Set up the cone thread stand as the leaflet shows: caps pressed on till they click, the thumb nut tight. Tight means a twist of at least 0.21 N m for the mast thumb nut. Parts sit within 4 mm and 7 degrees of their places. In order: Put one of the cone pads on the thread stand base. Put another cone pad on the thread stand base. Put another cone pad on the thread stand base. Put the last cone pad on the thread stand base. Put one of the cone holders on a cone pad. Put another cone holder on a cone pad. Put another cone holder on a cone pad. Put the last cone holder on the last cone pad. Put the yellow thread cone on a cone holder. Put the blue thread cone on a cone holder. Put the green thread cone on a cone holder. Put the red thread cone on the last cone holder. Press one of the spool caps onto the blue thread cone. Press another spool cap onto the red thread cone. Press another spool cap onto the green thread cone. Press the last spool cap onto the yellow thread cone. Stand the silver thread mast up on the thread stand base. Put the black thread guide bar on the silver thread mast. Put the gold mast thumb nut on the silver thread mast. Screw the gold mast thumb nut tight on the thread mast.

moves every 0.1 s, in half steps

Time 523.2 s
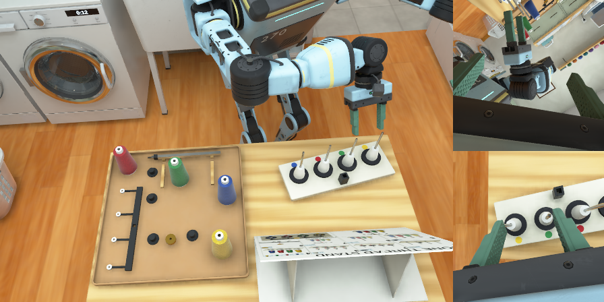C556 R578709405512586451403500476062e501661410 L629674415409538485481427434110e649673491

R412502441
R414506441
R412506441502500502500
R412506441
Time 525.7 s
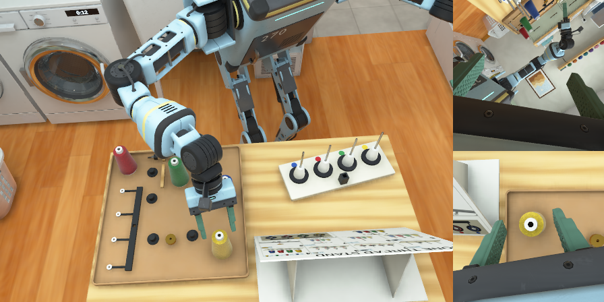C556 R478715337512586451403500476062e422670422 L629674415409538485481427434110e649673491

R500528502
R500554502
R500562502
R500552500e500506500
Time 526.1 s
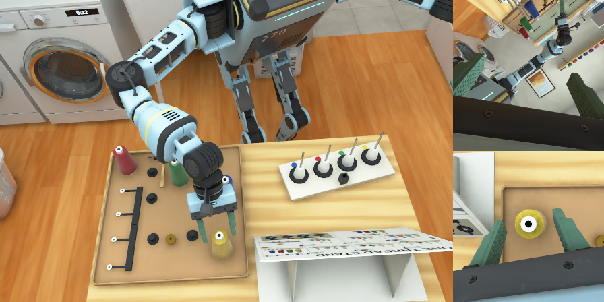C556 R478724337512586451403500476062e422673422 L629674415409538485480427434110e649673491

R500532502
hold
hold
R500500500502500500500
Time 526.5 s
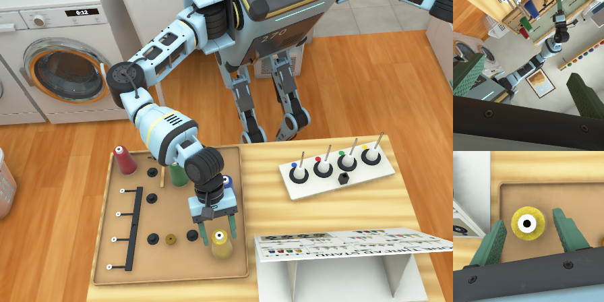C556 R478728337512586451403500476062e422673422 L629674415409538485480427434110e649673491

R500500500502500500460
R500500498500500500460
R500500500500500500460
R500500500500500500460
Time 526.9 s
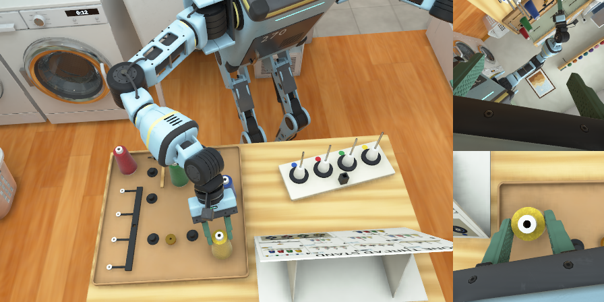C556 R478728337512587452403500476041e422673421 L629674415409538485480427434110e649673491

R500500500500500500490
R500500500500500500490
R500492500500500500490
R500476500
R500464500
